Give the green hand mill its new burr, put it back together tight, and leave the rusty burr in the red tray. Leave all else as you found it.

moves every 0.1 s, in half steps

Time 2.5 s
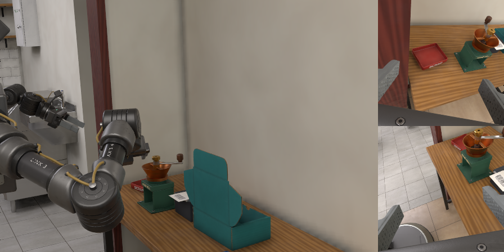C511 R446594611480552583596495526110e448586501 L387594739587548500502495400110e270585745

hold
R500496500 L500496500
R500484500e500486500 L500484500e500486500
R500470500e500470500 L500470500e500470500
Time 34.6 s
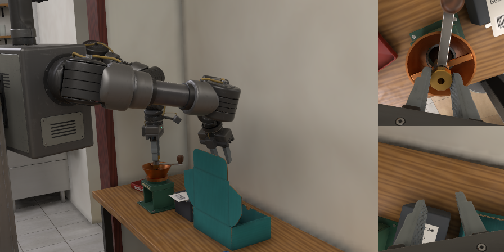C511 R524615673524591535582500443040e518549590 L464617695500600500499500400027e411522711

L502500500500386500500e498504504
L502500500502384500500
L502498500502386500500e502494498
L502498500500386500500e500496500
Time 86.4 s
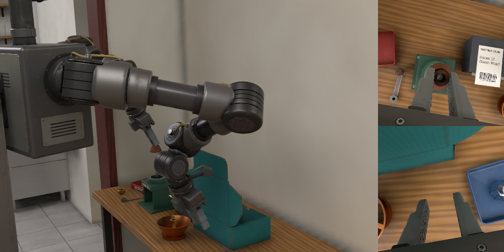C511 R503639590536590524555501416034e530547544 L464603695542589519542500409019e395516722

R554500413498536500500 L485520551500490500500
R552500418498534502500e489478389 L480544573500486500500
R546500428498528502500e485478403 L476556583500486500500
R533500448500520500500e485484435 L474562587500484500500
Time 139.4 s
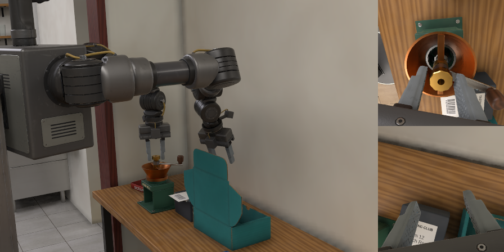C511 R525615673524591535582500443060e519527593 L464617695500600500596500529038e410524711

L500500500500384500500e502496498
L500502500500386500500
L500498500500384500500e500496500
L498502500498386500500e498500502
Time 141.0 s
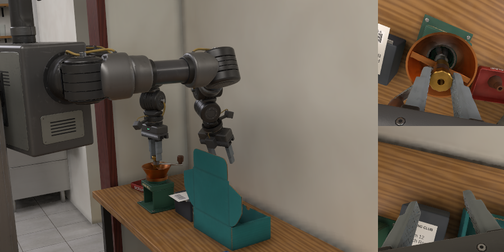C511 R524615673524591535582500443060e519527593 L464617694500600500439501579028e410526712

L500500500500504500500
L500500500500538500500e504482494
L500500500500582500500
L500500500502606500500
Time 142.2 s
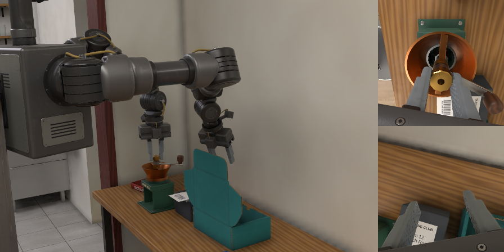C511 R525615673524591535582500443060e519527593 L464618694500600500599500516027e414513707

L500500500500616498500e498500502
L500500500500614498500e498506504
L500500500500614498500e498506504
L500500500500614498500e498500502
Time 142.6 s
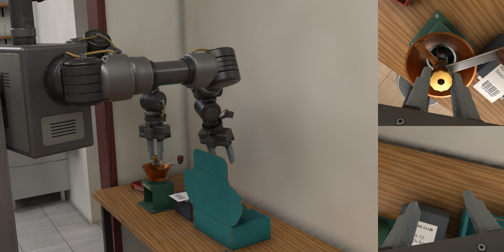C511 R525615673524591535582500443060e519527593 L464618694500600500579500438027e414514707

L500500500500616498500e498500502
L500500500500616498500
L500500500498616498500e498498502
L500500500498616500500e498502502
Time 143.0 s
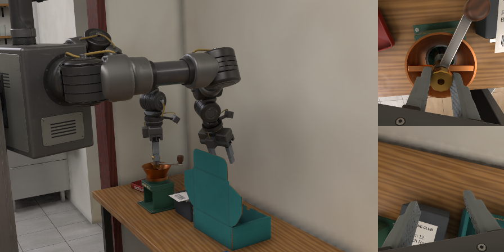C511 R524615673524591535582500443060e519527593 L464618695500600500506500400027e414513706

L500500500498614500500e498506504
L500500500498614500500e498506504
L500500500498616500500
L500500500498616500500e500500500
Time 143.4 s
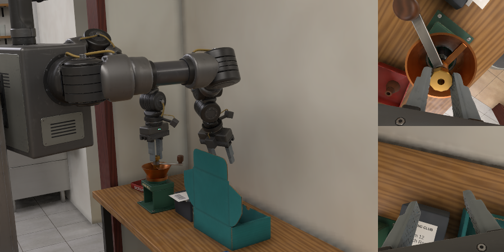C511 R524615673524591535582500443060e519527593 L464618695500600500431500428027e414513707

L500500500500616500500e498508504
L500500500500616500500
L500500500500614500500
L500500500500598500500
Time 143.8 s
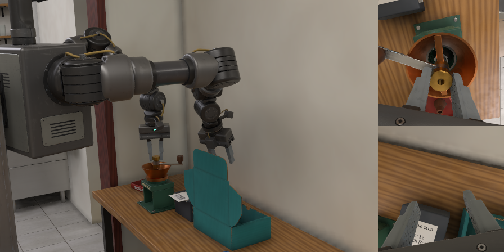C511 R524615673524591535582500443060e519527593 L464618695500600500400500502027e414512706

L500500500500574500500
L500500500500546500500
hold
hold
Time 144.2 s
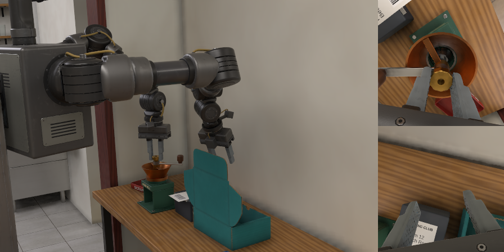C511 R524615673524591535582500443060e519527593 L464618695500600500404500529027e415509705

L500500500500500500511
hold
hold
hold
L500500500500496500500
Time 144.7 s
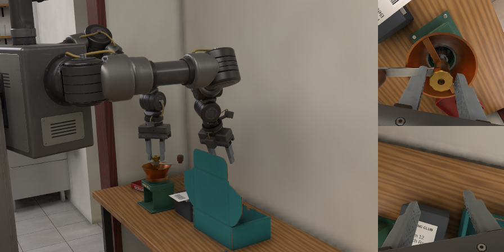C511 R525615673524591535582500443060e519527593 L464618695500600500404500529038e415509705

L500500500500462500500
L500500500500418500500
L498500500500392500500
L498500500500388500500
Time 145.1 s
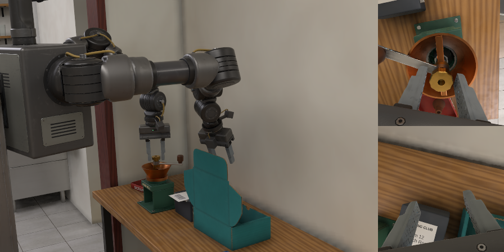C511 R525615673524591535582500443060e519527593 L464618695500600500402500481038e414513707

L500500500500384500500
L500500500500384500500
L500500500500386500500
L500500500500386500500
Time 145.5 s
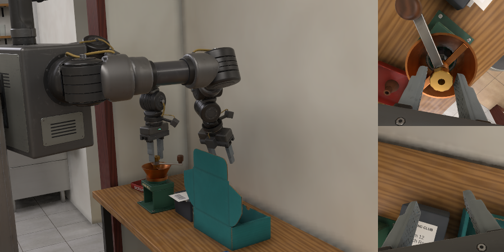C511 R525615673524591535582500443060e519527593 L464618695500600500449500414038e412519710

L500500498500386500500
L500500500500386500500
L500500500500384500500e496520506
L500500500500386500500e500502500
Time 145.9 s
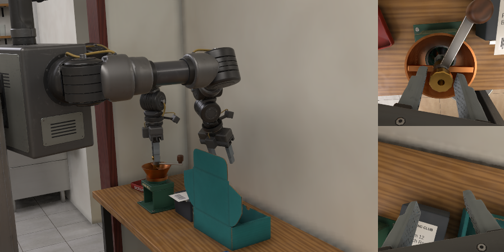C511 R524615673524591535582500443060e519527593 L464618695500600500530500405038e410525711

L500498498500388500500e502492498
L500498498500386500500
L498500500500384500500e498502502
L498502500500386500500e500498500
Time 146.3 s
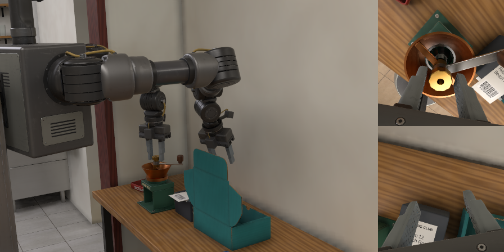C511 R524615673524591535582500443060e519527593 L464618695500600500591500458038e410525711

L500498500500386500500e500496500
L500500500500386500500e500504500
L500500500500386500500e502496498
L500500500500388500500
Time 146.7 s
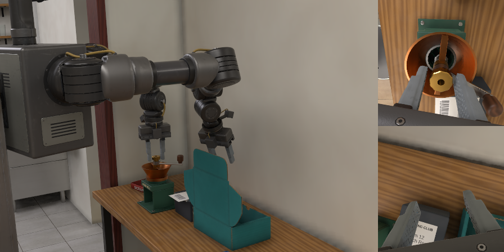C511 R525614673524591535582500443060e519527593 L464618695500600500592500539038e410524711

L500500498500386500500e500502498
L498502498498384500500
L500498500500386500500e500496500
L500500500500388500500e502492498
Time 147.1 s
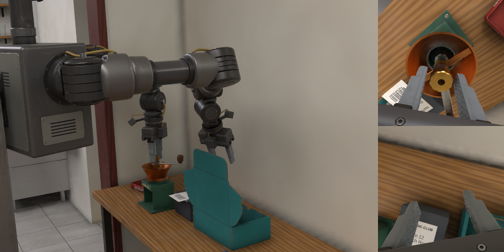C511 R525615673524591535582500443060e519527593 L464618695500600500532500595038e410525711

L500498500500424500500e502488498
L500498500500466500500
L498500500500492500500
hold
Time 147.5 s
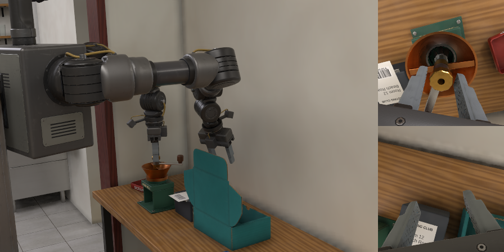C511 R525615673524591535582500443060e519527593 L464618694500600500498500600038e411524711

hold
L500500500500500500462
hold
hold
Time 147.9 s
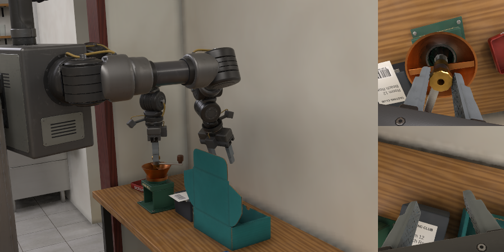C511 R525615673524591535582500443060e519527593 L464618695500600500497500600029e410524711

hold
L500500500500504500500
L500500500500538500500e506484492
L500500500500582500500
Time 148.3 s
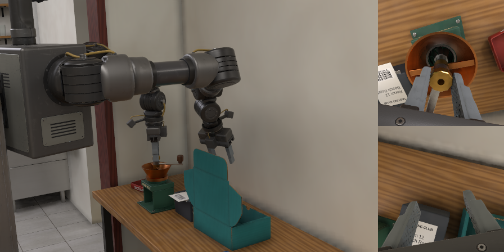C511 R524615673524591535582500443060e519527593 L464618695500600500508500600029e411523711

L500500500500608500500
L500500500500612500500
L500500500500614500500e509472488
L500500500500614500500
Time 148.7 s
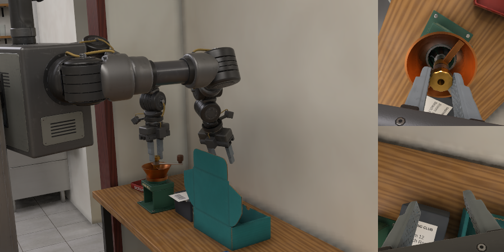C511 R524615673524591535582500443060e519527593 L464618695500600500577500564029e412517709

L500500500500616500500
L500500500500614500500
L500500500500616500500e504494494
L500500500500616500500e500502500
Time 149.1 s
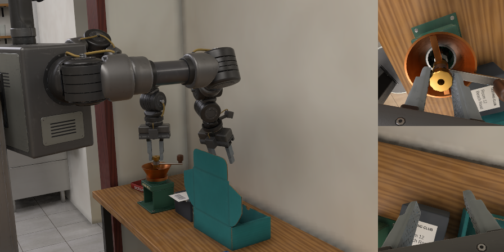C511 R524615673524591535582500443060e519527593 L464618695500600500599500485029e414514707

L500500500500614500500e500502500
L500500500500612500500
L500500500500614500500e500500500
L500500500500614498500e496508506
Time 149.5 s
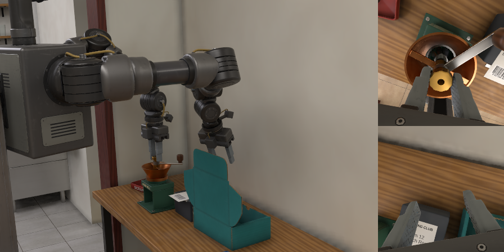C511 R524615673524591535582500443060e519527593 L464618695500600500556500417029e414513707

L500500500500616498500e498500502
L500500500500614500500e500500500
L500500500500596500500
L500500500500574500500e498500502
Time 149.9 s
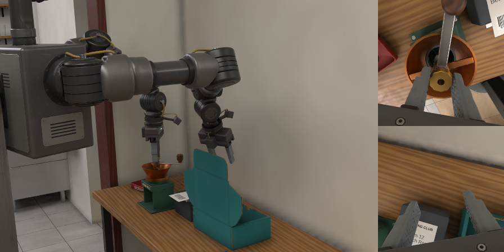C511 R524615673524591535582500443060e519527593 L464618695500600500480500402029e414513707

L500500500500562500500e498508504
L500500500500556500500
L500500500500556500500
L500500500500558500500e500500500
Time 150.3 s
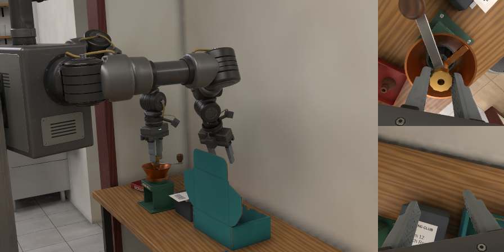C511 R524615673524591535582500443060e519527593 L464618695500600500441500419029e414513707

L500500500500558500500
L500500500500558500500
L500500500500558500500e500500500
L500500500500556500500
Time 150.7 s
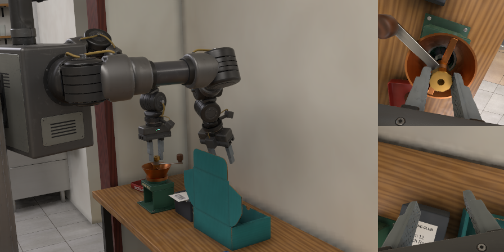C511 R524615673524591535582500443060e519527593 L464618694500600500413500451028e414513707

L500500500500556500500e498500502
L500500502500558500500
L500500502500560500500
L500500500500560500500
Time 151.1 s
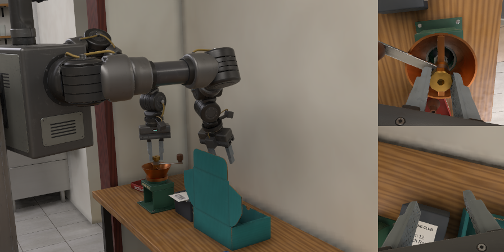C511 R524615673524591535582500443060e519527593 L464618695500600500401500488028e414513706

L500500500500482500500
hold
hold
L500500500
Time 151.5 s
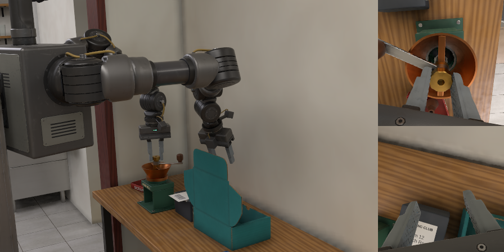C511 R524615673524591535582500443060e519527593 L464618694500600500402500480027e414513707

hold
L500500500500504500500
L500500500500512500500
L500500500500520500500
L500500500500522500500
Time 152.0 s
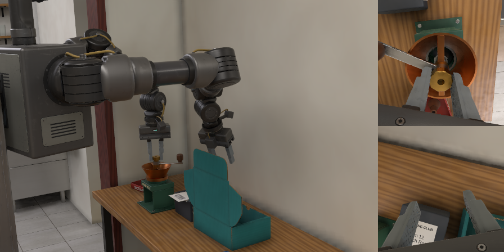C511 R524615673524591535582500443060e519527593 L464618695500600500401500485027e414513706

L500500500500520500500
hold
hold
L500500498500504500516
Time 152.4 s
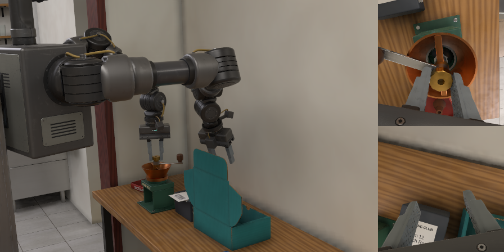C511 R524615673524591535582500443060e519527593 L464618695500600500400500492028e414512706

hold
hold
L500500500
L500498500
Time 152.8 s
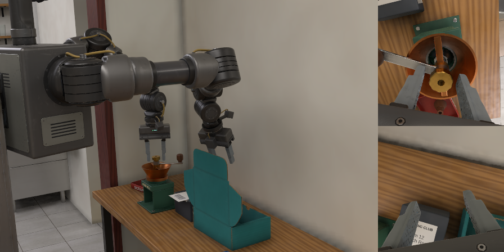C511 R525615673524591535582500443060e519527593 L464618694500600500400500494044e414512706

L500486500
L498472500500500500516
L492446498
L484426493
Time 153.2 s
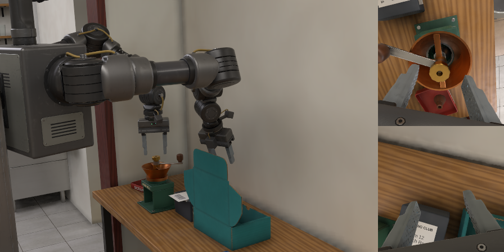C511 R525615673524591535582500443060e519527593 L463610694500600500400500494060e413508706

L465422484
L447432475
L449456477
L465472484
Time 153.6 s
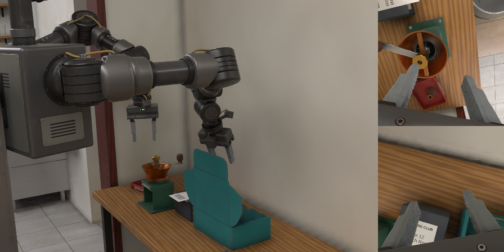C511 R524615673524591535582500443060e519527593 L455598690500600500400500494060e405496709

L482488493
hold
hold
hold
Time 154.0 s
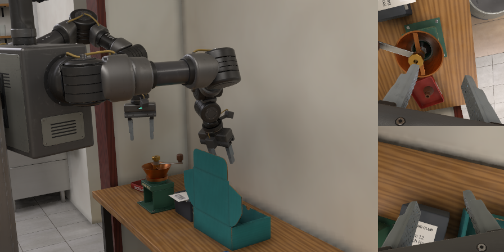C511 R525615673524591535582500443060e519527593 L453597689500600500400500494060e403495710

hold
hold
hold
hold
hold
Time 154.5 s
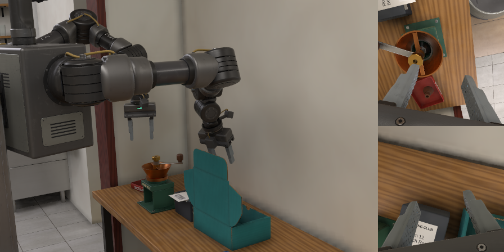C511 R524615673524591535582500443060e519527593 L452597689500600500400500494060e403495710

hold
hold
hold
hold
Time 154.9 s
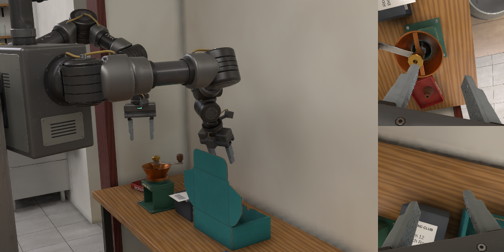C511 R524615673524591535582500443060e519527593 L452597689500600500400500494060e403495710

hold
hold
hold
hold
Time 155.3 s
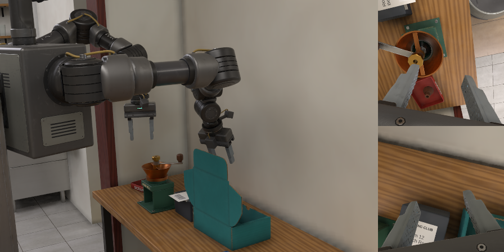C511 R525615673524591535582500443060e519527593 L452597689500600500400500494060e403495710

done
